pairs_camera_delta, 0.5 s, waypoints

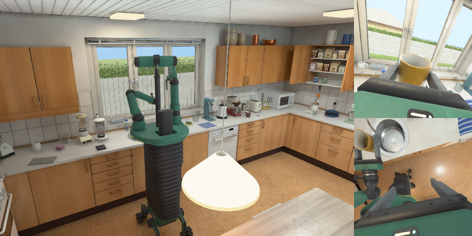R -61 -338 2607, 0 95 30, 89 -14 43, 110. L -317 -226 2768, -28 -16 95, 96 -9 27, 78. Base. Camera 1161, -1 -95 -30

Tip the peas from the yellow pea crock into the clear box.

R: position x=+0 y=+47 z=+14 | L: position x=+1 y=+46 z=+14 grip=-12 | base forward=+0 left=+0 turn_left=+0.0
